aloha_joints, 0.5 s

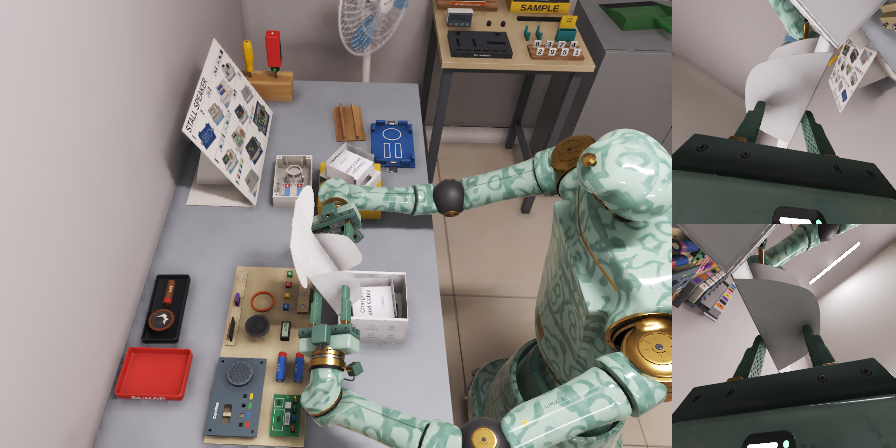R joints 63 13 -20 55 -83 95 -85, 638 -65 187, -1 97 23, -90 -11 42, 52. L joints 85 27 -84 53 -16 81 -105, 640 55 187, -2 -97 23, 90 -12 -42, 51. Torso joints 230. Base. Camera 619 699 1126, 1 -66 -75, -100 -3 1
[1.484, 0.467, -1.460, 0.922, -0.280, 1.420, -1.838, 0.47, 1.098, 0.220, -0.353, 0.957, -1.453, 1.663, -1.479, 0.47, 0.230, 0.000, 0.000, 0.000]

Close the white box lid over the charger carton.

[1.562, 0.521, -1.462, 1.026, -0.522, 1.482, -2.131, 0.43, 1.166, 0.306, -0.478, 1.056, -1.529, 1.788, -1.858, 0.44, 0.230, 0.000, 0.000, 0.000]
